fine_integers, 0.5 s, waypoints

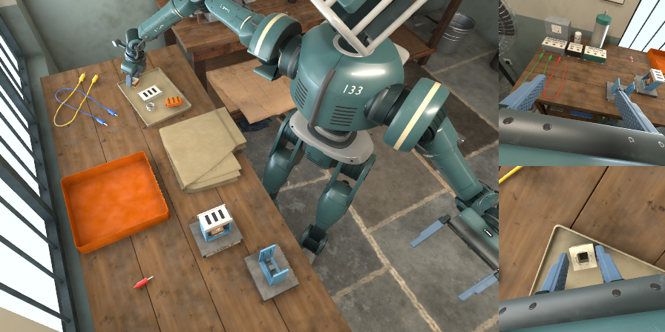R 185 -784 30, 11 -29 -95, -94 -34 -1, 43. L 356 406 327, 81 -33 -48, -40 -92 -5, 110. Base. Camera 773 222 964, -48 -33 -82, -61 79 4
18525,-78404,2988,24043,-16952,3848,4333,35563,40559,32690,25117,-5605,14992,11000,0,0,0

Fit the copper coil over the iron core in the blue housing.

18528,-78395,2216,24029,-16940,3858,326,35542,40596,32685,25114,-5600,14998,11000,-23,0,-1
